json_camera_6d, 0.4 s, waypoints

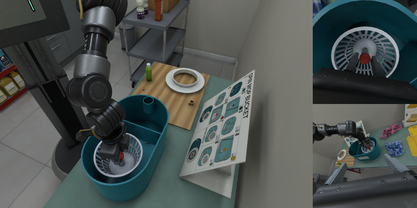R -466 -28 357, 83 34 44, -15 90 -42, 110. L -126 172 610, 0 67 74, 14 -73 67, 37. Base. Camera 705, 0 -68 -74
{"right": {"position": [-0.466, -0.028, 0.357], "rotation": [0.534, -0.283, -0.797, -0.149, 0.896, -0.418], "gripper": 0.110}, "left": {"position": [-0.126, 0.172, 0.610], "rotation": [-0.990, -0.103, 0.094, 0.139, -0.731, 0.668], "gripper": 0.037}, "base": [0.000, 0.000, 0.000]}

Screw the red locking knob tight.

{"right": {"position": [-0.466, -0.027, 0.357], "rotation": [0.534, -0.283, -0.797, -0.149, 0.896, -0.418], "gripper": 0.110}, "left": {"position": [-0.125, 0.171, 0.610], "rotation": [-0.986, -0.122, 0.111, 0.165, -0.728, 0.665], "gripper": 0.042}, "base": [0.000, 0.000, 0.000]}
